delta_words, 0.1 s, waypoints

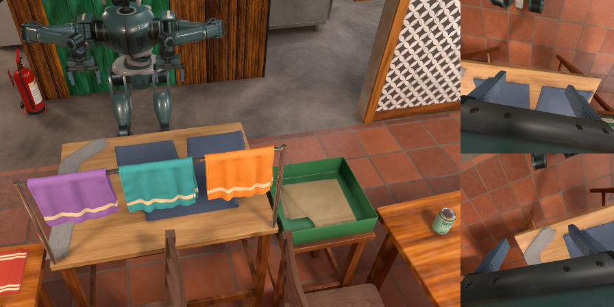R -660 1165 1694, 0 100 0, 99 0 11, 110. L -274 1182 1746, 0 100 0, 99 0 11, 110. Base. Camera 2242, 1 69 72, 100 -1 0

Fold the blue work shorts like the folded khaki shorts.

R down 1 near 1 tipaway 0 L down 1 near 1 tipaway 0 B546546515
